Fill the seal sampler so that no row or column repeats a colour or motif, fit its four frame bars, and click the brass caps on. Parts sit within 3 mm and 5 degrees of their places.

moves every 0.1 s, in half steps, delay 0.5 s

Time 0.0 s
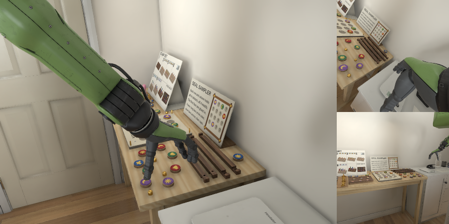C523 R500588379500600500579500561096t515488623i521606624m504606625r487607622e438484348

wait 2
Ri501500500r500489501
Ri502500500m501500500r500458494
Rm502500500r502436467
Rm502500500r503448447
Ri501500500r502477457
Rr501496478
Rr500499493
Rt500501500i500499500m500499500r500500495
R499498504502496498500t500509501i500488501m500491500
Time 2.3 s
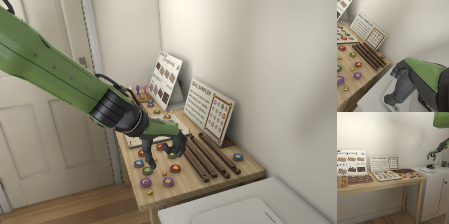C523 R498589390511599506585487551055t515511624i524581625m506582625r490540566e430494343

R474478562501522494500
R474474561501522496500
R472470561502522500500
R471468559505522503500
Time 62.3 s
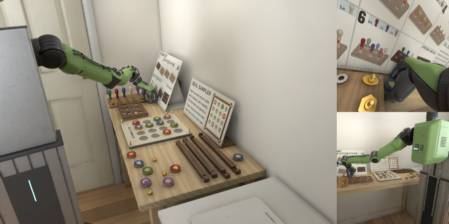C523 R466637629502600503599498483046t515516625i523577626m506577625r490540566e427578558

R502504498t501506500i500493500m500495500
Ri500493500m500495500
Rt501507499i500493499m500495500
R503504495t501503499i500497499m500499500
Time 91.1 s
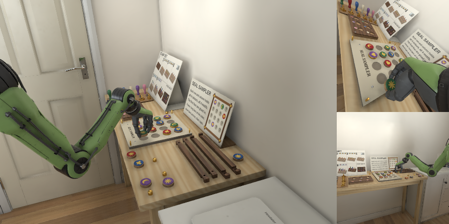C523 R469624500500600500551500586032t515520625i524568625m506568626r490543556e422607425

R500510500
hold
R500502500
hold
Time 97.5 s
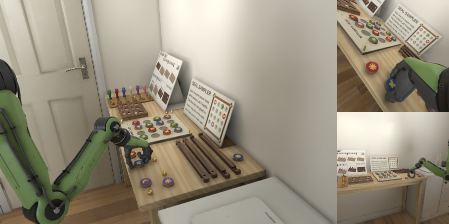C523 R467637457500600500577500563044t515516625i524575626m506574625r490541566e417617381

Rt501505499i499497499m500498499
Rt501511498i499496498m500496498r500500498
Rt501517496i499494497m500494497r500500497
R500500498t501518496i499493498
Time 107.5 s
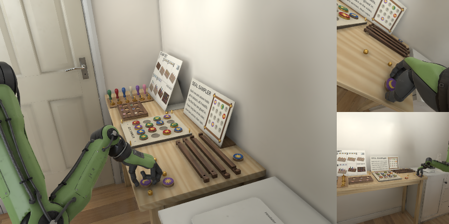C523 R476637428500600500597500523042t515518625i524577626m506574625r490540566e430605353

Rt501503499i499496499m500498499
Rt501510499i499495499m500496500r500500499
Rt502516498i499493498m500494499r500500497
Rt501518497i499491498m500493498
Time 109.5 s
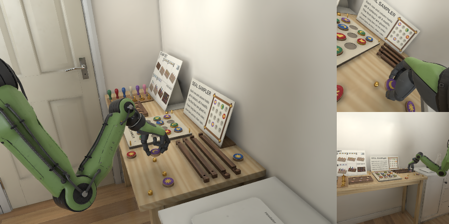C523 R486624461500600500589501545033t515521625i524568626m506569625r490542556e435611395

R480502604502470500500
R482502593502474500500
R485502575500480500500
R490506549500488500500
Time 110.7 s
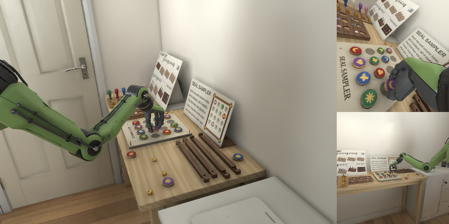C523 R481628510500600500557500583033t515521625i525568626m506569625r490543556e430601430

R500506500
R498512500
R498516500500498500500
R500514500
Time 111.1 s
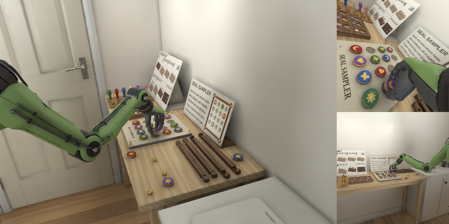C523 R481629510500600500557500582033t515521625i525568626m506570625r490543556e430601430

R500512500
R500510500500500500500
R500506500
R500502500
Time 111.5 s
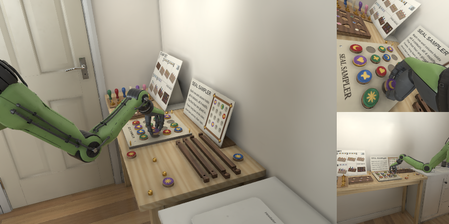C523 R481631510500600500557500582033t515521625i525568626m506570625r490543556e430601430

hold
hold
Rt501506499i499497499m500497499
Rt500499500i500499500m500499500
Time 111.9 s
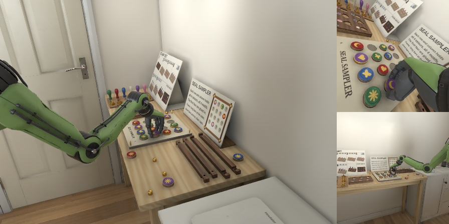C523 R481634510500600500556500583033t515521625i525568626m506570625r490543556e429602429

Rt500498500i500502500m500502500
Rt500498500i500503500m500503500
Rt500497500i500505500m500505500
Rt500495500i500510500m500506500r500499503
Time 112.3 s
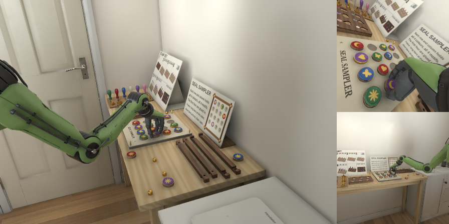C523 R481634510500600500556500583033t515521625i525568626m506570625r490543556e429602429

Rt500497500i499510499r500499505
Rt500499500i499508499r500499505
Ri499502500r500499506
Rt500501500i500498500r500499505
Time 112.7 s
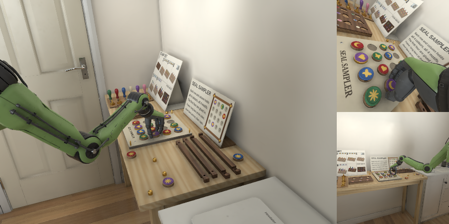C523 R481634510500600500556500583038t515518625i525570626m506572625r490543556e429602429

R500490500i500497500r500499504
R498472498
R491460486i500499500r500500501
R477458466r500500501
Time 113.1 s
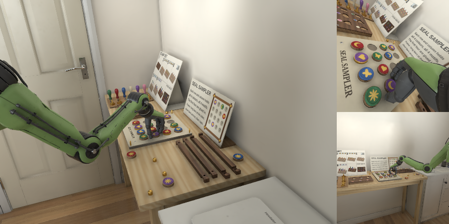C523 R481634510500600500556500583049t514515625i524581625m506577625r490542561e429602429

R464468446
R455484432500502500500
R449496423
R447502421
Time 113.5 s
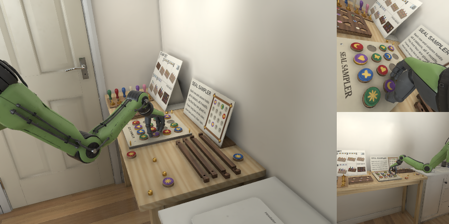C523 R480630509500600500556500583047t515516625i524578625m506577625r490540565e429602429

R447502421
R449502423498502502500
R456502434
R465502448
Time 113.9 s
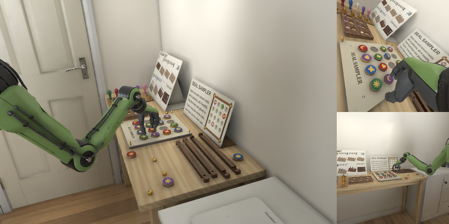C523 R472624497501600501557499582047t515516625i524578625m506577625r490540566e423609419

R477506466498500500500
R491512486
R497514496
R500512500
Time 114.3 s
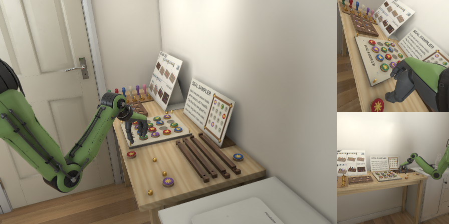C523 R462624480500600501558499582047t515516625i524578625m506577625r490540566e414615406

R500508500
R500504500
hold
R500502500
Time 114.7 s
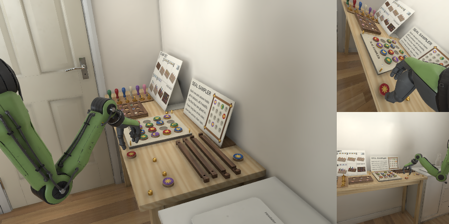C523 R458626474500600500558500582047t515516625i524578625m506577625r490540566e411617402

hold
hold
hold
R500522502t500498500i500502500m500502500
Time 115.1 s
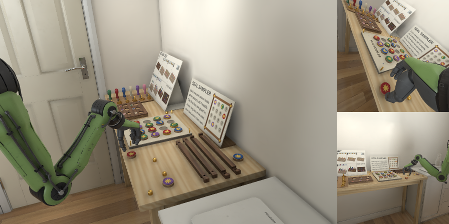C523 R458627474500600500558500582047t515516625i524578625m506577625r490540566e411617401

R500542502
R500548502
R500542500
R500524500
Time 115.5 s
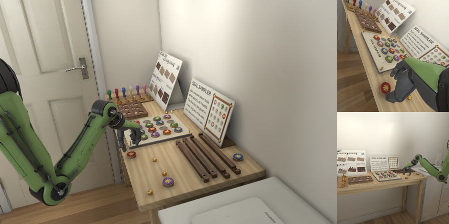C523 R458627474500600500558500582047t515516625i524578625m506577625r490540566e411617401

hold
Rt501500500
hold
Rt501505500i500496500m500496500
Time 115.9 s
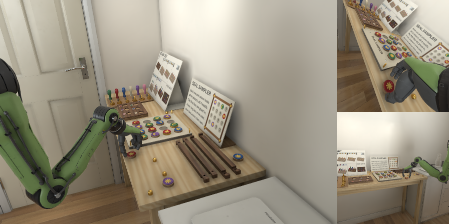C523 R458636474500600500558500582050t514514625i524579625m507579625r490540566e409618398

Ri500495500m500495500
hold
Rt500505500i500495500m500495500
Rt500505500i500495500m500495500
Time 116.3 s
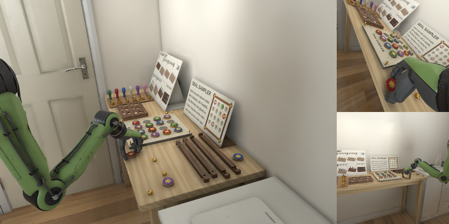C523 R458637474500600500558500582050t514514625i524580625m507579625r490540566e408618397

Ri500495500m500495500
Rt500506499i500495500m500495500
Rt500506499i500495500m500495500
Rt500502500i500495500m500498500
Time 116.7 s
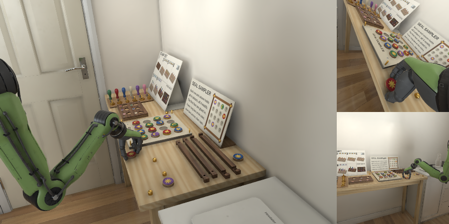C523 R458637474500600500558500582044t515516625i524575625m506574625r490540566e408618397

Rt501505499i500499499
Rt501511498i499497499m500497498r500500498
Rt502517497i499495499m500494498r500500497
R500498500t501516497i499493499
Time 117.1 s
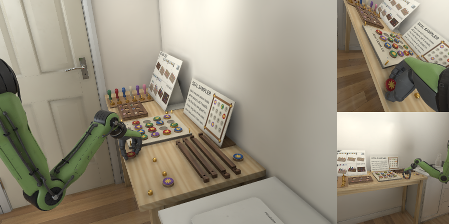C523 R458637474500600500558500582035t515519625i524569625m506569625r490540566e408618397

R500480500i499492498m499493498r500500497
R505456503500502500500m499492497r500500497
R528440515500508500500
R553440528500512500500r500500497
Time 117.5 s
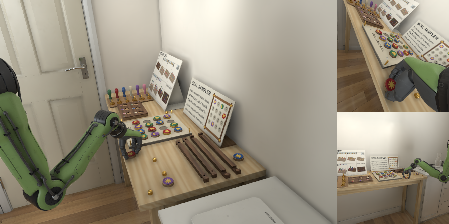C523 R458637474500600500558500582034t515520624i524569625m507568625r490540565e408618397

R575460540500516500500
R589484545500518500500m500493498r500501497
R596496548500516500500
R596498548500516498500
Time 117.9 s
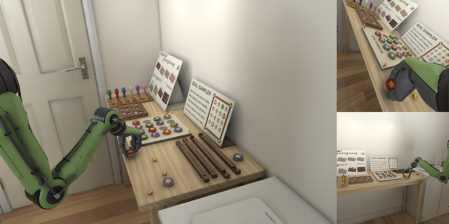C523 R459631475500600500559500581032t515521624i524568625m506568625r490540561e413617401

R596500548502514498500r500501498
R595502546502514498500
R590504543500512500500
R581506538500508500500
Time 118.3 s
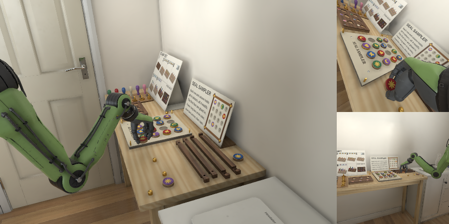C523 R476624484500600500568501573032t515521624i524568625m506568625r490541558e428610412

R561506528502504498500
R540506518502502498500
R520504508
hold
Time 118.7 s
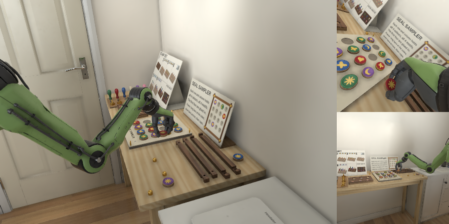C523 R496624494499600500575501566032t515521624i524568625m506568625r490542556e441600423

hold
R500500500
hold
B501500501
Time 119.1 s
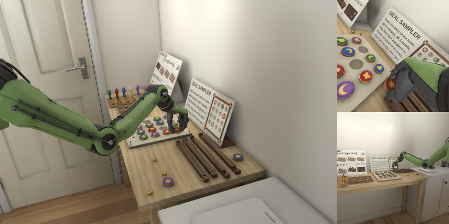C523 R508626500499600499578501563032t515521624i524568625m506568625r490542556e446593428

B510500511
B525501529
R502504508500500500500 B538502545
R502508512 B544502551
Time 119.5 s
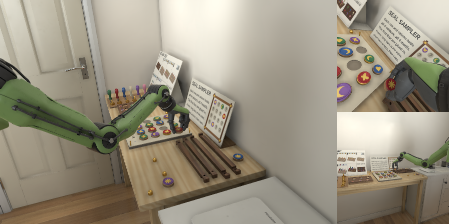C523 R508626500500600500578500563032t515521624i524568625m506568625r490542556e446593428

Rt500515497r499501500 B541502546
B529501533
B513500514
R498494490
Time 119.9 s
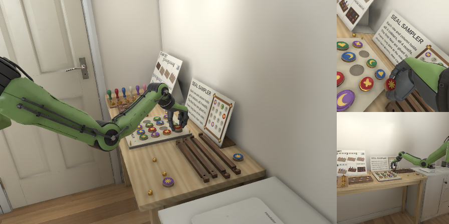C523 R505625514500600501574499568032t515521624i524568625m506568625r490542556e449593443

hold
hold
hold
hold
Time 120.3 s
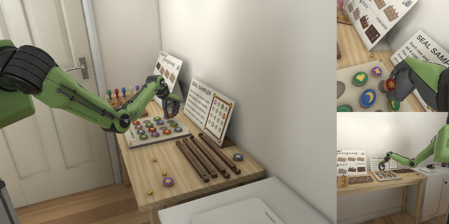C523 R498626546500600500565500576032t514521624i524568625m506568625r489543556e450593463

R500498498
hold
hold
hold
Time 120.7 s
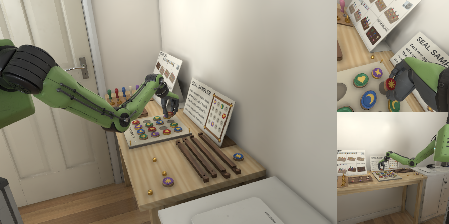C523 R499626545500600500565500576032t514521624i524568625m506568625r489543556e450593462

R498504502
R498508502
R498510502
R500510502
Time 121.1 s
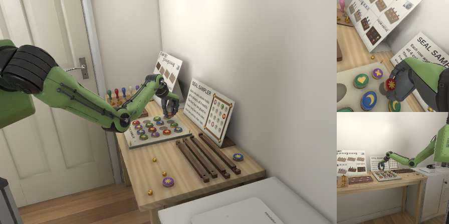C523 R499626545500600500565500576032t514521624i524568625m506568625r489543556e450593462

R500510500
R498508500
R498506500
hold
